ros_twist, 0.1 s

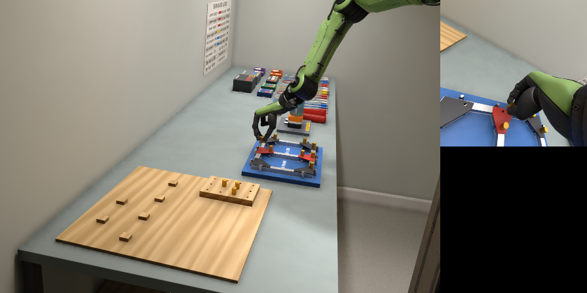R 129 -643 82, 1 -5 -100, 20 -98 5, 3, tips 15 37 124, 24 56 125, 6 55 125, -10 43 56. Base. Camera 1280 227 592, -69 -63 -36, -70 72 7

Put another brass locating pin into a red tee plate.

twist: {linear: {x: 0.004, y: 0.002, z: -0.017}, angular: {x: 0.04, y: 0.08, z: 0.22}}
gripper: {position: 0.000}
thumb: {thumb_x: 0.000, thumb_y: 0.000, thumb_z: 0.000}
index: {index_x: 0.000, index_y: 0.000, index_z: 0.000}
middle: {middle_x: 0.000, middle_y: 0.000, middle_z: 0.000}
ring: {ring_x: 0.000, ring_y: 0.000, ring_z: 0.000}
cmd_vel: {linear: {x: 0.000, y: 0.000}, angular: {z: 0.00}}
